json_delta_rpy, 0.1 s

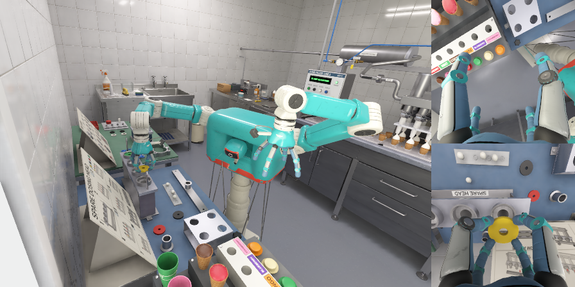R 534 -200 247, 1 1 -100, 90 43 1, 46, tips 0 -30 123, 30 0 123, 0 30 123, -29 0 123. L 391 322 418, 0 0 -100, 0 -100 0, 126, tips 0 73 123, 73 0 123, 0 -73 123, -73 0 123. Base. Camera 1000 534 736, -73 -55 -39, -63 77 8

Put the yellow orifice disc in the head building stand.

{"right": {"position": {"x": 0.3, "y": -0.7, "z": -3.9}, "grip": 0.25}}
